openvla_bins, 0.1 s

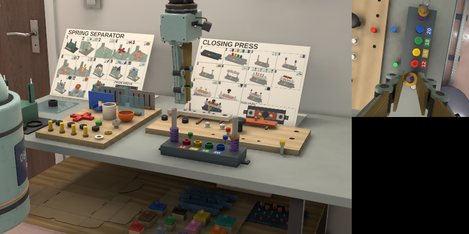R 21 -67 1527, 2 95 30, -40 29 -87, 27. Base. Camera 579, 0 -95 -30

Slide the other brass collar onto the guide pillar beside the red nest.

123 130 128 128 128 128 27 128 128 128
